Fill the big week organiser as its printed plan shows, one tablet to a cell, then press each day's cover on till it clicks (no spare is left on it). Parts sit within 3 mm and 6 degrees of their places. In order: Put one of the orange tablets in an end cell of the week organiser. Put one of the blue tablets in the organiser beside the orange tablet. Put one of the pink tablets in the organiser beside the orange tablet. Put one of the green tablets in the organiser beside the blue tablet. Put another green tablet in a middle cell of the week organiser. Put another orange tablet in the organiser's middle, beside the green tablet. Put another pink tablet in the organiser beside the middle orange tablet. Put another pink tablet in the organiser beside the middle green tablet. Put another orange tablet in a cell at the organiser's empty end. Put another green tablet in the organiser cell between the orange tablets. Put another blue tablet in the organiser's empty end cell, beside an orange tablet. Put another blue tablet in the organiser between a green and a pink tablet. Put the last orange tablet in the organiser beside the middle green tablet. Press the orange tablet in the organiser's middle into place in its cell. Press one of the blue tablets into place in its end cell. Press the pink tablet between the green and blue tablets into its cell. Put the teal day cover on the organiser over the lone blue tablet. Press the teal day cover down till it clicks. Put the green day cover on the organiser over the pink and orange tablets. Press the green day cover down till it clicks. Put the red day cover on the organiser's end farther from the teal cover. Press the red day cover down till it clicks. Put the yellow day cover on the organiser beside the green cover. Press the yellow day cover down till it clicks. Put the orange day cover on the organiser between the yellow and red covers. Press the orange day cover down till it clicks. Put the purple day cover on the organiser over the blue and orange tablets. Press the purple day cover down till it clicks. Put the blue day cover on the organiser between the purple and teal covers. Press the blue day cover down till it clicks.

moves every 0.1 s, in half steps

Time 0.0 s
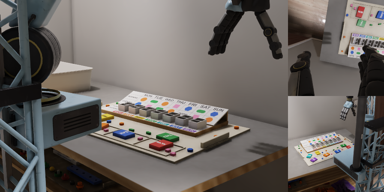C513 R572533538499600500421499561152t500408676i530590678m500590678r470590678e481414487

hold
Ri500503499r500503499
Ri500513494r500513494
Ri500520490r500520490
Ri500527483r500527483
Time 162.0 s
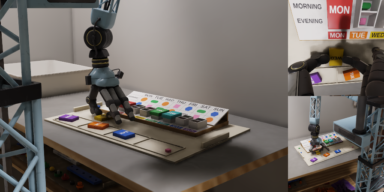C513 R464598595505600494570492429034t500470658i530612667m500527659r470612667e486417586

R510462500500480500500
R517454498500462500500
R526456499500440500500
R532462501500424500500
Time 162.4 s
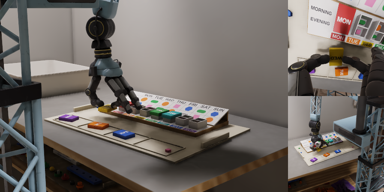C513 R468589596507600497588493453034t500470658i530611668m500527659r470611667e484408583

R536472499498414499500
R537480500498410499500
R537486500498410499500
R539490501500410500500
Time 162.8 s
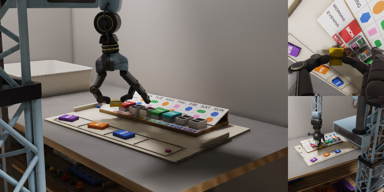C513 R475585596508600500600492506034t500470658i530611668m500527659r470611667e481402582

R540494500500410500500
R540496500500410500500
R539498501500410500500
R539498501500410500500
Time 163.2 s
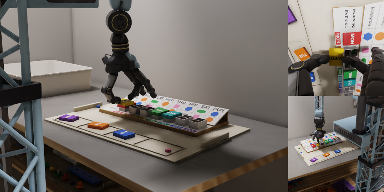C513 R483584596505600505571493570034t500470658i530611668m500527659r470611667e483400580

R540500500501410498500
R540500500501410498500
R542500501500410500500
R540500503500410500500
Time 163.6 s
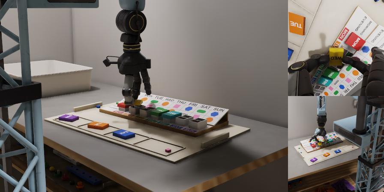C513 R491584596501600508516492598034t500470658i530611668m500527659r470611667e489400577

R540502503500410500500
R539504501500410500500
R539504501500414500500
R534506501500422500500
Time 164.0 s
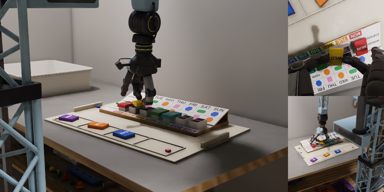C513 R498585597497600507462492592034t500470658i530611668m500527659r470611667e497402573

R529506501501434498500
R522508501501450498500
R514508501500466500500
R508508499500482500500
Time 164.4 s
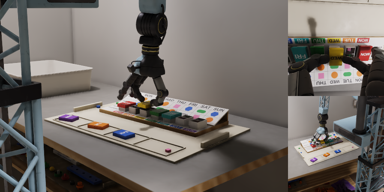C513 R503587597494600505429492570034t500470658i530611668m500527659r470611668e502404570

R504506501500492500500
hold
hold
R500500500500500500500
hold
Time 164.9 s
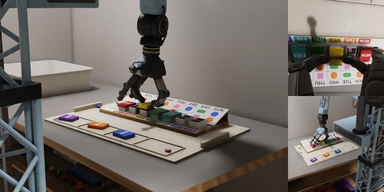C513 R503587597494600505427492568034t500470658i530611668m500527659r470611668e503405570

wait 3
R501502496500498500500
R502506494
R501508496
R500506500
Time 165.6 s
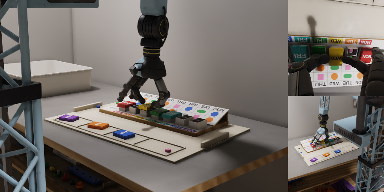C513 R503588596494600505427492568034t500470658i530611668m500527659r470611668e503406570

R500506500
Rm500498500
Rt500501500m500499500
R502500501t500499500m500501500
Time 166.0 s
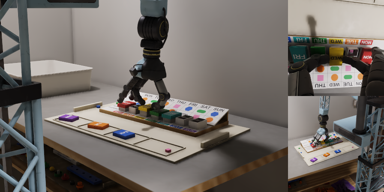C513 R503589596494600505427492568034t500470658i530611668m500527660r470611668e504406571

hold
R500500500t500498500m500501500
Rt500497500i500506496m500503500r500506496
Ri500507495r500507495
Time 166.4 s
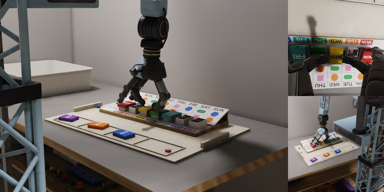C513 R503589596494600505427492568037t500469658i530613667m500529660r470612667e504406571

Ri500507495r500507495
Ri500506495r500506495
Ri500506495r500506495
hold
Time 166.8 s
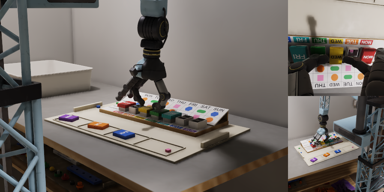C513 R503589596494600505427492568040t500467658i530621660m500531660r470621660e504406571

Ri500503497
Rr500502498
Ri500502498
R500496500i500503497r500501499
